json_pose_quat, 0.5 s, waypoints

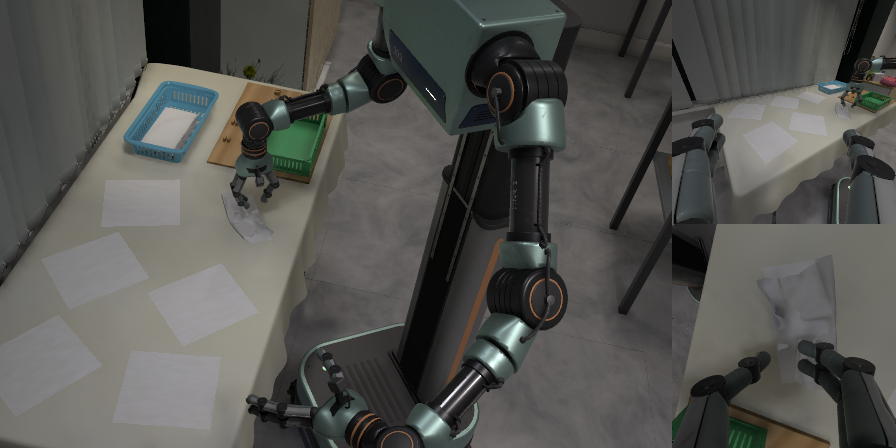R 324 -291 799, -4 0 -100, 100 -9 -5, 29, tips 0 -23 146, 12 23 147, -12 23 147. L 490 381 1027, 38 -89 -23, -92 -40 1, 126, tips 0 75 145, 12 -74 147, -12 -74 147. Base. Camera 801 1038 2064, -34 -64 -68, -92 38 11
{"right": {"position": [0.324, -0.291, 0.799], "rotation": [0.017, -0.737, -0.676, 0.015], "gripper": 0.029, "thumb": [0.000, -0.023, 0.146], "index": [0.012, 0.023, 0.147], "middle": [-0.012, 0.023, 0.147]}, "left": {"position": [0.490, 0.381, 1.027], "rotation": [0.342, 0.658, -0.429, 0.516], "gripper": 0.126, "thumb": [0.000, 0.075, 0.145], "index": [0.012, -0.074, 0.147], "middle": [-0.012, -0.074, 0.147]}, "base": [0.000, 0.000, 0.000]}

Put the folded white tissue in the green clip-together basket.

{"right": {"position": [0.364, -0.237, 0.817], "rotation": [-0.002, -0.736, -0.676, 0.000], "gripper": 0.030, "thumb": [0.000, -0.023, 0.145], "index": [0.012, 0.023, 0.146]}, "left": {"position": [0.490, 0.382, 1.027], "rotation": [0.342, 0.657, -0.430, 0.516]}}
